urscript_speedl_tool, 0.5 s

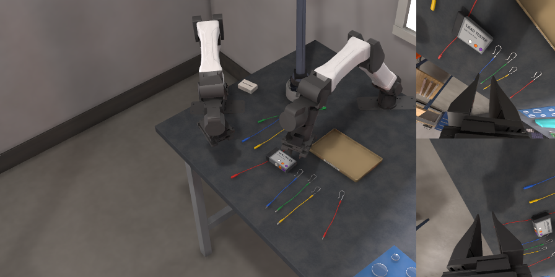R -100 1237 1254, -2 100 5, 90 0 44, 26. L 160 1240 1157, -25 95 -19, 90 16 -40, 26. Camera 1343, -6 70 71, 100 9 0

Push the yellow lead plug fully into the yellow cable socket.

speedl(in_tool([-0.016, 0.087, 0.013, 0.03, -0.02, -1.11]), a=5) # right
rq_move(166) # right
speedl(in_tool([-0.239, 0.020, 0.078, 0.22, -0.68, 0.65]), a=5) # left
rq_move(166) # left
